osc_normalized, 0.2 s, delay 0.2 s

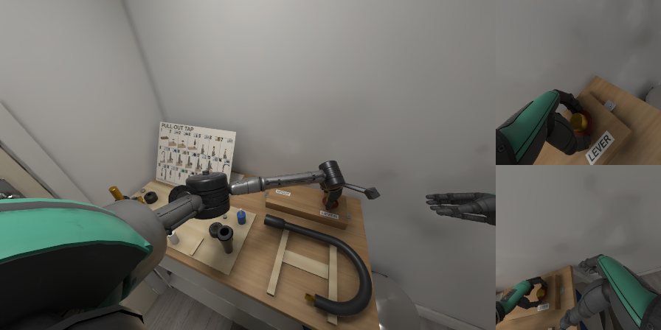R 624 -204 971, -8 86 -50, 91 -15 -40, 96, tips 15 -12 123, 21 106 124, 4 106 125, -13 107 122, -28 104 102. L 631 31 846, 0 1 -100, -99 10 0, 49, tips 15 -14 124, 24 -78 125, 7 -78 125, -10 -43 56, -22 -42 51. Base. Head 32 31. Camera 119 48 1340, 67 46 -59, 53 -84 -5

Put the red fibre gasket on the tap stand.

[0.000, 0.000, 0.000, 0.000, 0.000, 0.000, -1.00, 0.000, 0.000, 0.000, 0.000, 0.000, 0.000, 0.000, 0.000, 0.000, 0.000, 0.000, 0.000, 0.000, 0.000, 0.000, 0.000, 0.000, 0.000, 0.000, 0.000, 0.000, 0.28, 0.000, 0.000, 0.000, 0.000, 0.000, 0.000, 0.000, 0.000, 0.000, 0.000, 0.000, 0.000, 0.000, 0.000, 0.000, 0.000, 0.000, 0.000, 0.000, 0.000]
